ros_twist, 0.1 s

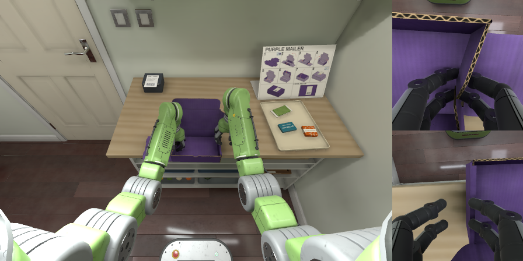R 559 -137 87, 0 1 -100, 3 100 1, 31, tips 18 -23 146, 18 24 147, -18 24 147, -18 -24 147. L 565 98 16, 1 0 -100, -1 100 0, 0, tips 17 9 145, 18 -5 145, -18 -7 146, -18 7 145. Base. Head 0 53. Camera 104 -1 759, 60 0 -80, 0 -100 0

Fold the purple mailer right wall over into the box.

right_twist: {linear: {x: -0.003, y: 0.001, z: 0.002}, angular: {x: 0.00, y: 0.00, z: 0.00}}
right_gripper: {position: 0.035}
right_thumb: {thumb_x: 0.000, thumb_y: 0.000, thumb_z: 0.000}
right_index: {index_x: 0.000, index_y: 0.000, index_z: 0.000}
right_middle: {middle_x: 0.000, middle_y: -0.020, middle_z: -0.007}
right_ring: {ring_x: 0.000, ring_y: 0.000, ring_z: 0.000}
left_twist: {linear: {x: 0.000, y: 0.000, z: 0.000}, angular: {x: 0.00, y: 0.00, z: 0.00}}
left_gripper: {position: 0.000}
left_thumb: {thumb_x: 0.000, thumb_y: 0.000, thumb_z: 0.000}
left_index: {index_x: 0.000, index_y: 0.000, index_z: 0.000}
left_middle: {middle_x: 0.000, middle_y: 0.000, middle_z: 0.000}
left_ring: {ring_x: 0.000, ring_y: 0.000, ring_z: 0.000}
cmd_vel: {linear: {x: 0.000, y: 0.000}, angular: {z: 0.00}}
head: {pan: 0.00, tilt: 0.00}
